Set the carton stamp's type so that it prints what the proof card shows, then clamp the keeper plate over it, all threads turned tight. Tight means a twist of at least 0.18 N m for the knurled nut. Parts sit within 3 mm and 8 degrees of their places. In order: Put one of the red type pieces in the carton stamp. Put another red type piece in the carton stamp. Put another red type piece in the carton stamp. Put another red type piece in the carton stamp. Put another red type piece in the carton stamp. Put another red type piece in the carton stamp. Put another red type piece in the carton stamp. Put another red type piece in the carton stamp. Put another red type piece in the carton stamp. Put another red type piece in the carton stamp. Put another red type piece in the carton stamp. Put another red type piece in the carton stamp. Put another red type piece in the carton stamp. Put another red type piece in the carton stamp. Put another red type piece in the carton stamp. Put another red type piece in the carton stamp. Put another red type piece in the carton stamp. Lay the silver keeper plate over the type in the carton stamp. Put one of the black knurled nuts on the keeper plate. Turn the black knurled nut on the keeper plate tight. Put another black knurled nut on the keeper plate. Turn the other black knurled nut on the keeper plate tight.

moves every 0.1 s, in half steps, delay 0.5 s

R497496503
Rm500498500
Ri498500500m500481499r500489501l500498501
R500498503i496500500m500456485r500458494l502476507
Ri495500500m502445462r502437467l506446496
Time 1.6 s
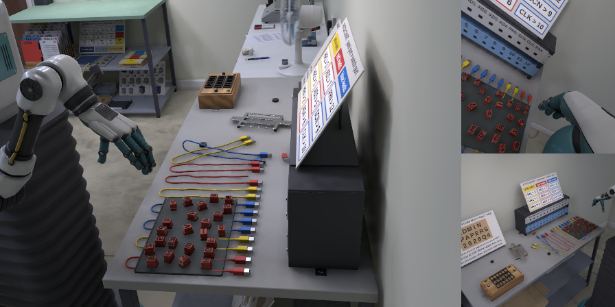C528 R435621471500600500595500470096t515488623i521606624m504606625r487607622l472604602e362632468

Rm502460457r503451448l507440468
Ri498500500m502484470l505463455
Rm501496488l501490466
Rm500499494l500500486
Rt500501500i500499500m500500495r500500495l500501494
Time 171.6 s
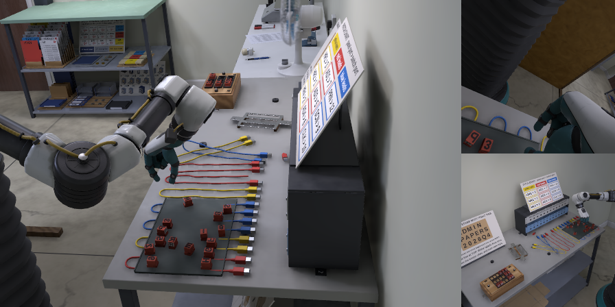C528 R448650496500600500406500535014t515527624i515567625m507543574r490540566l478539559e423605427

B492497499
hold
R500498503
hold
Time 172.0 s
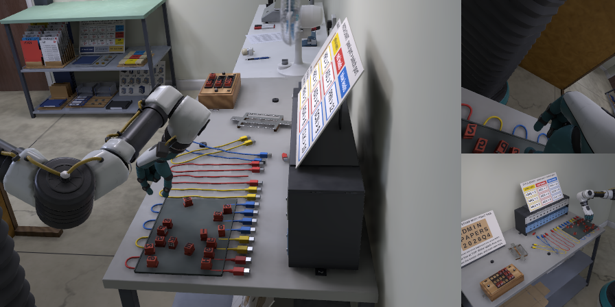C528 R446651484500600500407500536014t515527624i515567625m507543574r490540566l478539559e421605418

hold
hold
hold
R497516500
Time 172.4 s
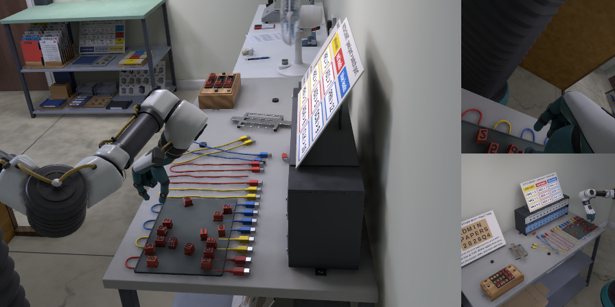C528 R445650480500600500407500537014t515527624i515567625m507543574r490540566l478539559e420605414

R499540504
R500572506
R502588507500498500500
R500582506
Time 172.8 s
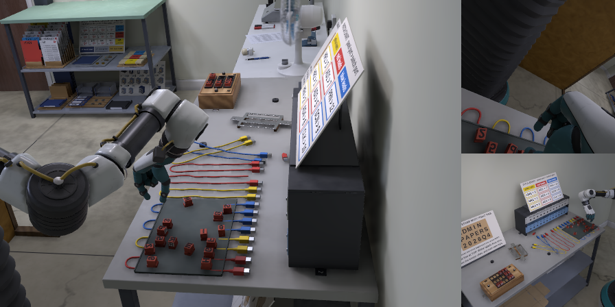C528 R445651480500600500407500537014t515527624i515567625m507543574r490540566l478539559e420605414

R499562504
R499538502
R497524500
R497510500
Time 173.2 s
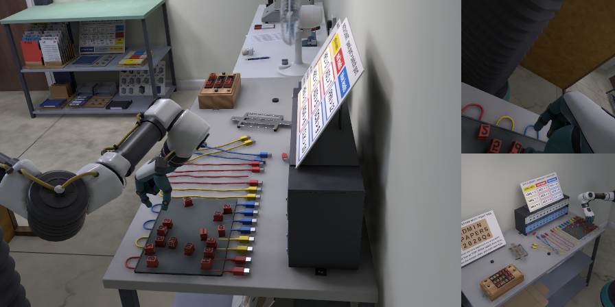C528 R446661481500600500407500537014t515527624i515567625m507543574r490540566l478539559e416614419

R497502500
hold
hold
Rt500505500i500496500
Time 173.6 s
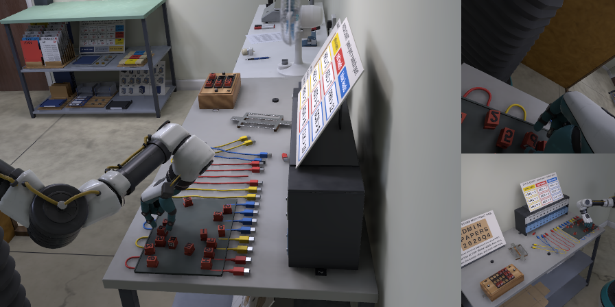C528 R446673482499600500407499536014t515527624i515567625m507543574r490540566l478539559e413620423

hold
Rt500505500i500495500
Rt500504500i500495500
Rt500501499i500498499
Rt501506498i501494498m500500499r500500499l501500499
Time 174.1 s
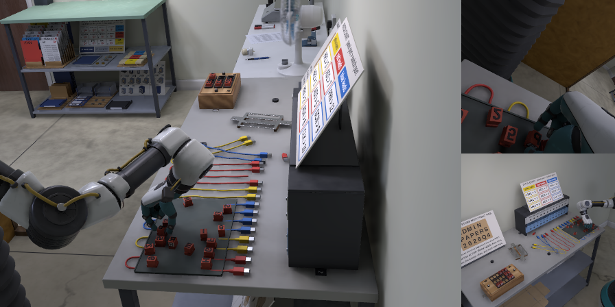C528 R446674482500600500407500536012t515527624i515566625m507543574r490540566l478539559e412621424

Rt500508497i501492497m500500497r500500497l501500497
Ri501493498
R497484500m500500497r500500497l501500497
R497460500t501507498m500500497r500500497l501500498
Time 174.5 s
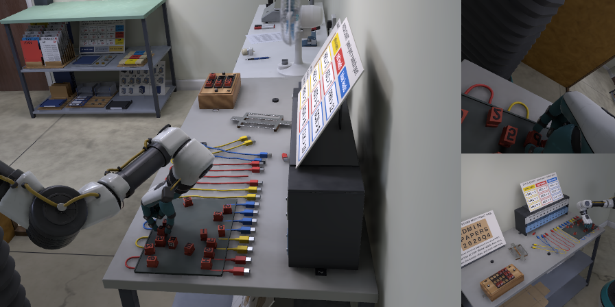C528 R446674482500600500407500536007t515531625i515563626m507543574r490540566l478539559e412621424

R499426504500504500500i501493498m500500497l500500498
R499396510500510500500m500500497r500500497l500500498
R499394526500526500500
R501420545500548500500m500500497r500501497l500501498
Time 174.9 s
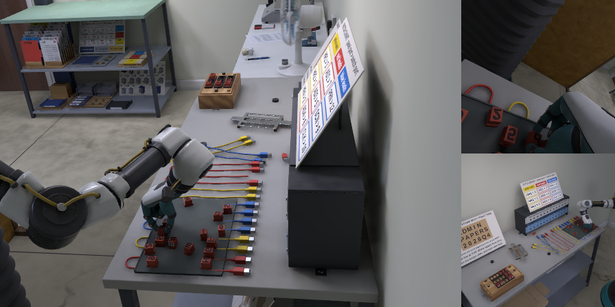C528 R446674482500600500407500536006t515532624i515562625m507543571r490540563l479539557e412621424

R504454564500568500500
R507478576502580501500m500500497r500501498l500501498
R507492582502584501500
R506498583500586500500
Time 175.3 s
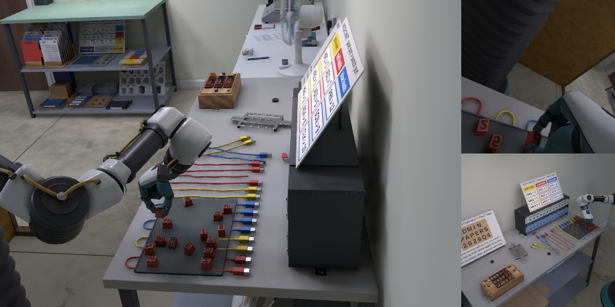C528 R447656484501600500410501543006t515532624i515562625m507543567r490540559l479539554e418610418

R504500585501586498500m499501499r500501499l500501499
R506500586501586498500
R506498586501586498500
R506498586501588498500m500501500r499501499
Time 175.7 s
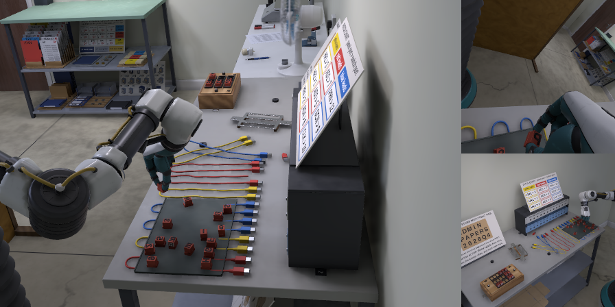C528 R448650496500600499438500578006t515532624i515562625m507543564r490541557l478541552e419608416

R504498585500588497500
R506500583500586497500
R504500585498588499500
R504500585498588499500
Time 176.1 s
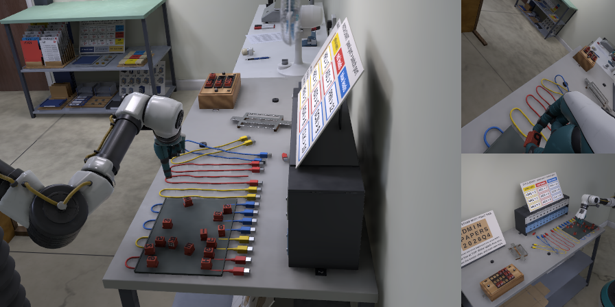C528 R450650515499600499500501600006t515532624i515562625m506544563r490542556l478542551e410624428

R503498583497588497500
R501498582497586497500
R503498581497584497500
R502496575497578497500
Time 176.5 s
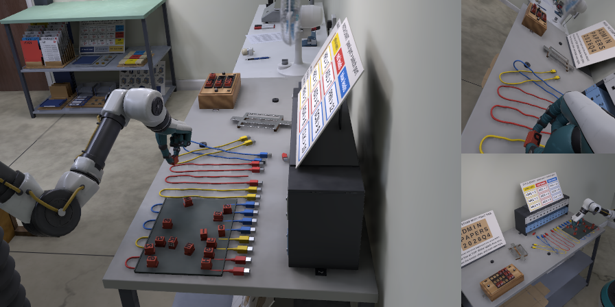C528 R452651532499600501557500582007t515532624i515562625m506545563r490543556l478542551e393637456

R500496565497566497500
R497496547498548499500
R497496526500528497500
R497496510500512497500
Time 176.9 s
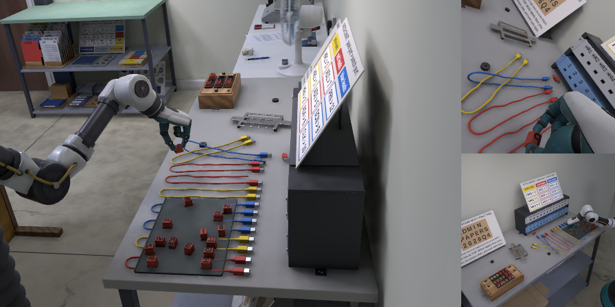C528 R453651547498600501591501542007t515532624i515562625m506545563r490543556l478542551e383634478

hold
hold
hold
hold
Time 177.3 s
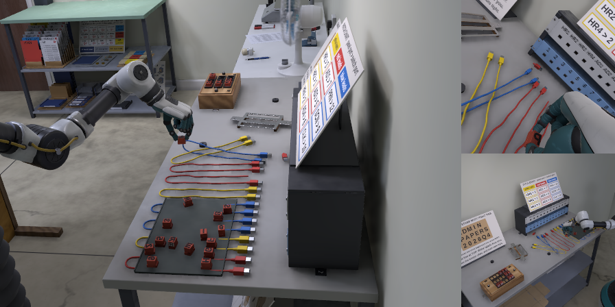C528 R454651559499600500600501500007t515532624i515562625m506545563r490543556l478542551e380620497

hold
R497498500
hold
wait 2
B501500500
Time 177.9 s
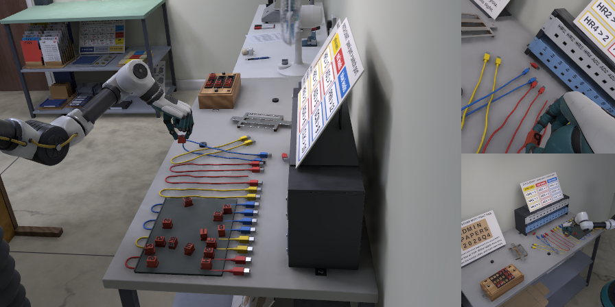C528 R454651559500600500600500499007t515532624i515562625m506545563r490543556l478542551e380619498

B503502500
B506504499
B510506498
B514508498
B518510498
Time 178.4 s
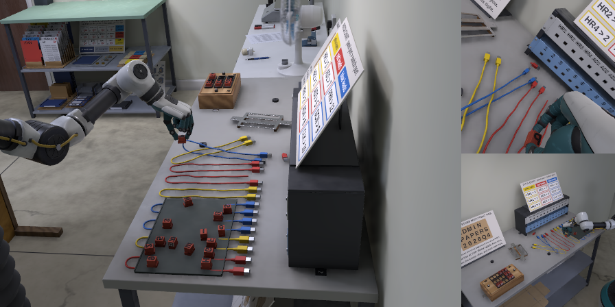C528 R454651559500600500600500499007t515532624i515562625m506545563r490543556l478542551e380619498

B521512498
B524514497
B527516496
B530518496
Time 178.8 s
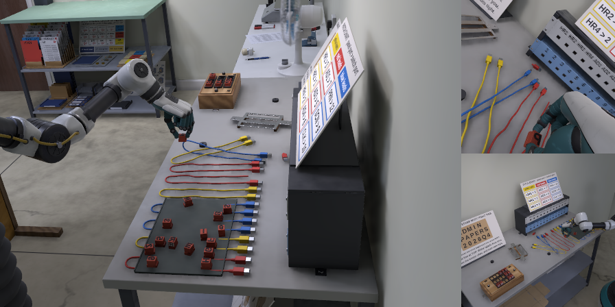C528 R455651563500600500600500498007t515532624i515562625m506545563r490543556l478542551e380619503

B533519496
B536520496
B538522495
B540524495
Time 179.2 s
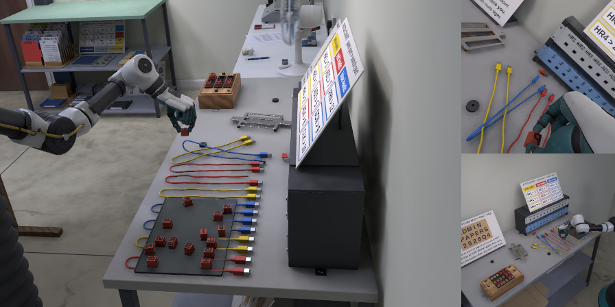C528 R456651574500600500600500497007t515532624i515562625m506545563r490543556l478542551e381619514

B543525495
B545525494
B545526494
B546527494
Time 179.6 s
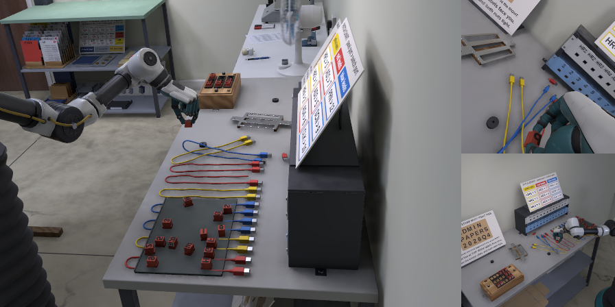C528 R458651590500600500600500496007t515532624i515562625m506545563r490543556l478542551e382619531

B548528494
B549528494
B549528494
B549528494
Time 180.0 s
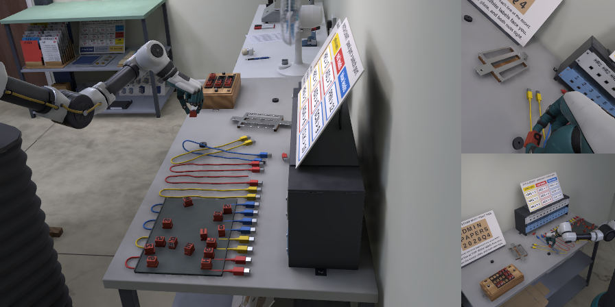C528 R460651607500600500600500495007t515532624i515562625m506545563r490543556l478542551e383619546

B549528494
B549528494
B547527494
B546527494
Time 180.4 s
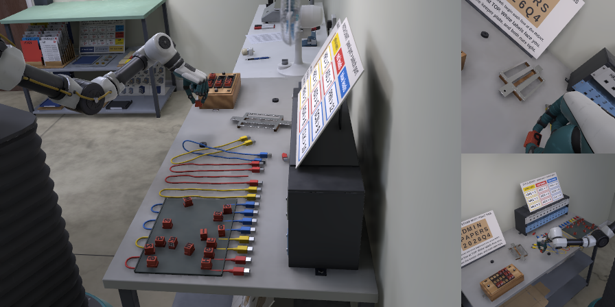C528 R463651629500600500600500493007t515532624i515562625m506545563r490543556l478542551e385619569

B545526494
B544525494
B542524495
B540523495
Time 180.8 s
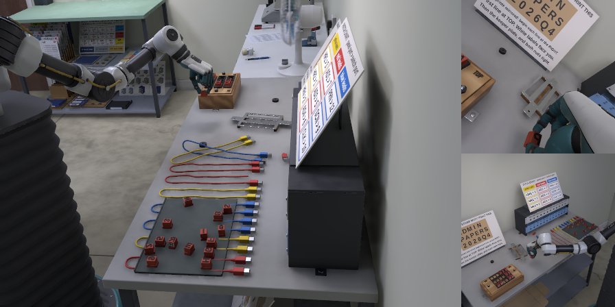C528 R468651653500600500600500491007t515532624i515562625m506545563r490543556l478542551e389619598

B538522495
B535520495
R496496499 B532518496
B530517497
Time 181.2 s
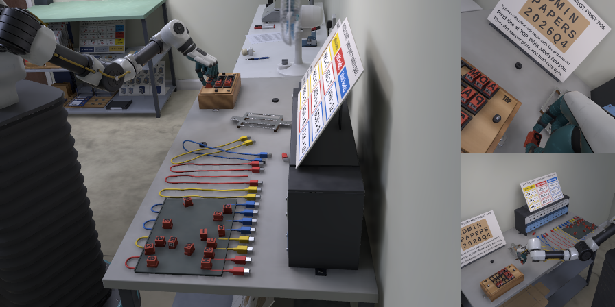C528 R471651670500600500599500489007t515532624i515562625m506545563r490543556l478542551e391619614

B527516497
B524514497
B521512497
B517510497
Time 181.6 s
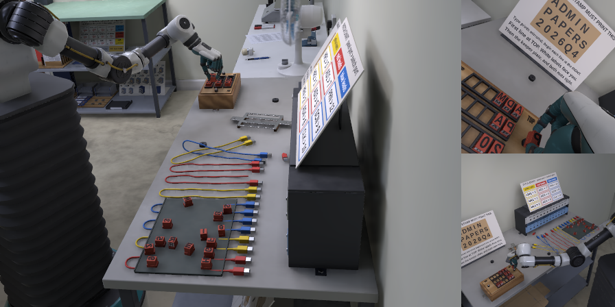C528 R475651689500600500599500488007t515532624i515562625m506545563r490543556l478542551e394619635

B513508498
B510506499
B506504499
hold
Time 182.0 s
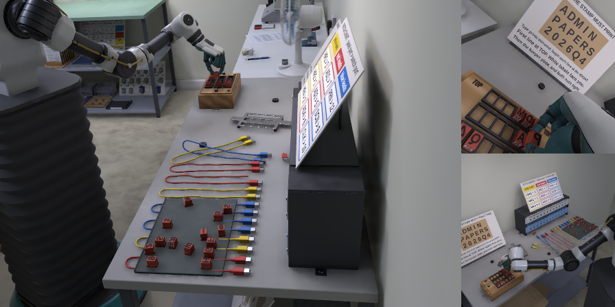C528 R477651698500600500599500487007t515532624i515562625m506545563r490543556l478542551e396619645

hold
hold
R502514501500500497500
R505530504498502496500
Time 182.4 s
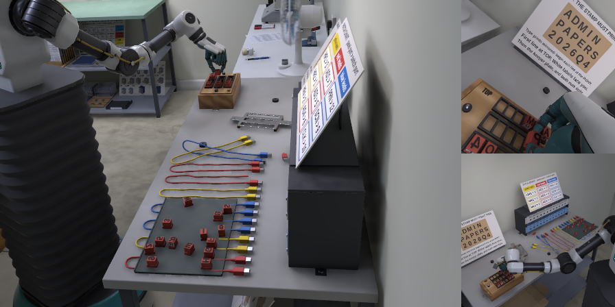C528 R478651704500600500599500486007t515532624i515562625m506545563r490543556l478542551e397619652

R503536503
R499526502
R496514499
hold
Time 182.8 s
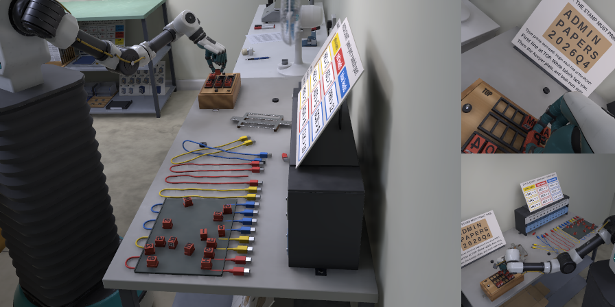C528 R478651704500600500599500486007t515532624i515562625m506545563r490543556l478542551e397619652

hold
hold
hold
hold
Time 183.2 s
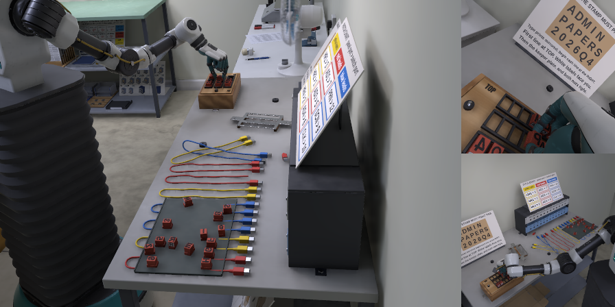C528 R479658704502600499599498485007t515532624i515562625m506545563r490543556l478542551e397620652

hold
R498494499
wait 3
R499498502
hold
R497502500
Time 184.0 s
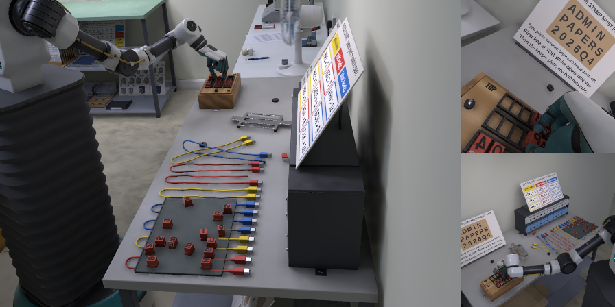C528 R479658704502600499599498485007t515532624i515562625m506545563r490543556l478542551e396620652

R497504500
R497508500
R497506500
hold
hold
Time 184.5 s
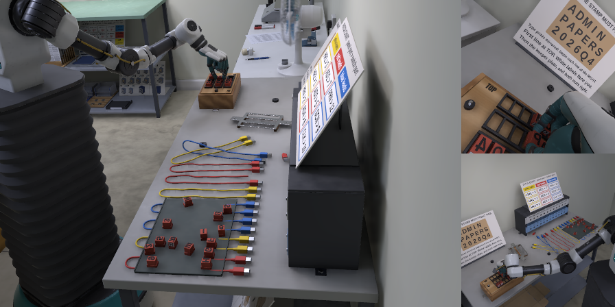C528 R479659704502600499599498485007t515532624i515562625m506545563r490543556l478542551e397620652

hold
Rt500505499i501494498
Rt500502500i500498500
Rt500499500i500501500
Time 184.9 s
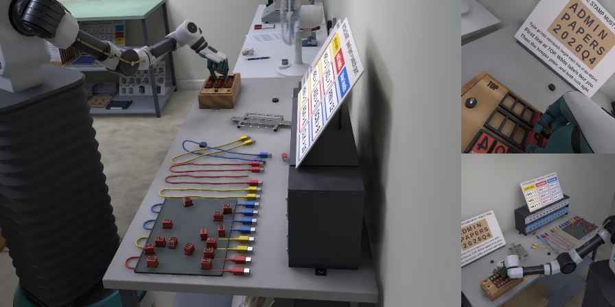C528 R479661704502600499599498485007t515532624i515562625m506545563r490543556l478542551e397620652

Rt500498500i500503500
hold
hold
R497492500
R497466497500498500500
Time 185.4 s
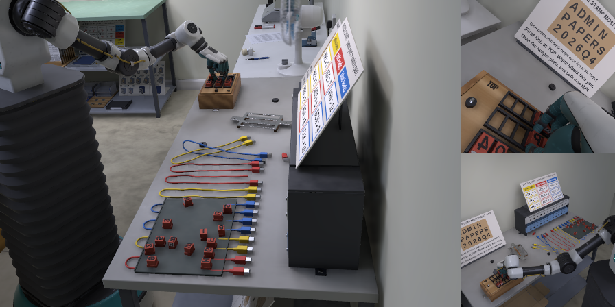C528 R479660704502600499599498485008t515531624i515563625m506545563r490543556l478542551e397620652

R497440495500496500500r500500501
R493442474500484500500t500499500m500498503r500500503l500498504
R491464448500470500500t500498500i499501500m500499503r500499503l500499503
R489486420499456502500m500499507r500498506l501498506
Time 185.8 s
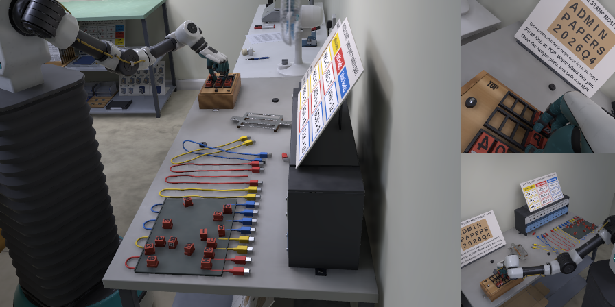C528 R479660704502600499599498485010t515529624i516565625m506545563r490543556l478542551e397620652

R486492405499446502500t500498500i500501500r500500504l501500503
R485496391502438501500r500500504l500500503
R484496382502432501500m500500502r500500502l500500502
R483496384500432500500m500500502r500500502
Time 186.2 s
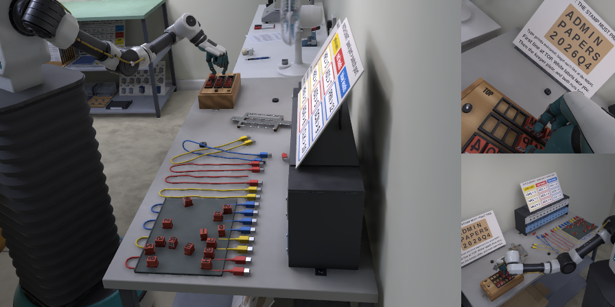C528 R479652703502600500599498490011t515529624i516565625m506544564r490542557l478541552e397621651

R484494392499436502500m500500502r500500502
R485494406500442503500m500500502l501500501
R487494426500454503500m500500502r500499501
R488496446500466503500r500499501
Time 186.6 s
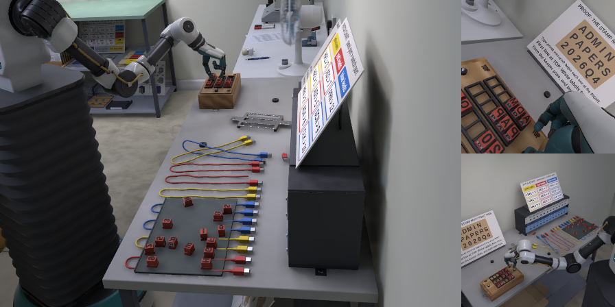C528 R477651681501600500595499531013t515527624i515567625m506543570r490541563l478540557e398637622

R493496471500482503500m500501502l500500501
hold
R500498500
hold
